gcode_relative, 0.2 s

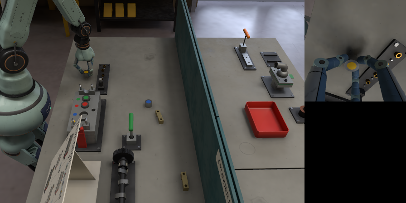R 257 177 31, 0 0 -100, 100 2 0, 28, tips 0 -27 146, 13 7 146, -22 13 146. Base. Camera 499 -1082 977, 6 73 -68, 100 -6 3

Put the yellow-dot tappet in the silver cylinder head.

G91 G1 X1.5 Y-9.0 Z21.4 A0.0 B0.0 C0.5 S13.4
M100 (index) -1.1 -0.6 -0.6
M100 (middle) 1.0 -0.9 -0.5
